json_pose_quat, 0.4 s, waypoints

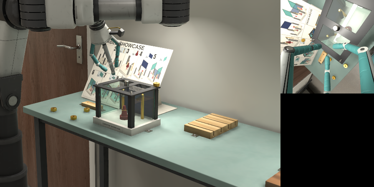R 438 -84 218, 47 13 -87, -88 10 -46, 35, tips 0 -24 199, 21 12 199, -21 12 199. Base. Camera -795 -1332 637, 72 64 -28, 67 -74 1
{"arm": {"position": [0.438, -0.084, 0.218], "rotation": [0.224, -0.662, 0.706, -0.116], "gripper": 0.035, "thumb": [0.000, -0.024, 0.199], "index": [0.021, 0.012, 0.199], "middle": [-0.021, 0.012, 0.199]}, "base": [0.000, 0.000, 0.000]}

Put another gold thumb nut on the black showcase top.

{"arm": {"position": [0.395, -0.019, 0.200], "rotation": [0.129, -0.862, 0.480, -0.103], "gripper": 0.036, "middle": [-0.021, 0.013, 0.199]}}
